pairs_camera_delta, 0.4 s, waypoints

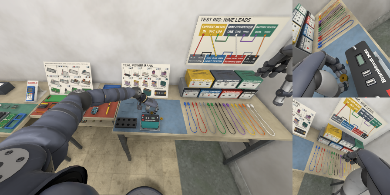R 316 -32 285, 0 70 71, 34 -67 66, 96, tips 15 -12 123, 21 106 124, 4 106 125, -13 107 122, -28 104 102. L 40 109 818, 0 70 72, -100 5 -6, 15, tips 15 -31 124, 24 -61 126, 6 -61 125, -10 -41 57, -21 -40 52. Base. Camera 740, 0 -70 -71

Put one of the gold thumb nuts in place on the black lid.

R: position x=+0 y=+0 z=-1 | L: position x=-16 y=-27 z=-50 rotation rx=-0.3 ry=-10.4 rz=-10.8 grip=-15 thumb thumb_x=+1 thumb_y=-12 thumb_z=-3 index index_x=-1 index_y=+8 index_z=-3 middle middle_x=+0 middle_y=+6 middle_z=-2 ring ring_x=-1 ring_y=-1 ring_z=-1 little little_x=+0 little_y=-1 little_z=-1 | base forward=+0 left=+0 turn_left=+0.0
